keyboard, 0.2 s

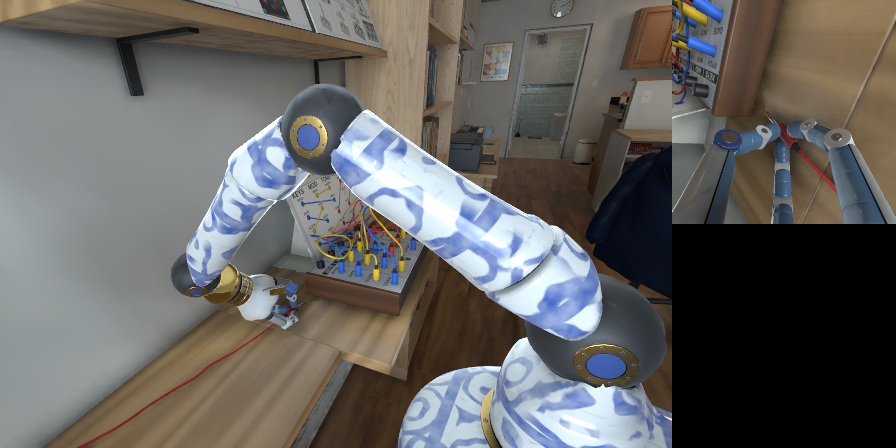R -119 444 580, 46 71 53, -47 70 -53, 12, tips 0 -13 145, 13 5 145, -13 5 145. Base. Camera 459, -2 39 92, 100 4 0

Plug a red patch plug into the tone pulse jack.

> a1 r2 x3
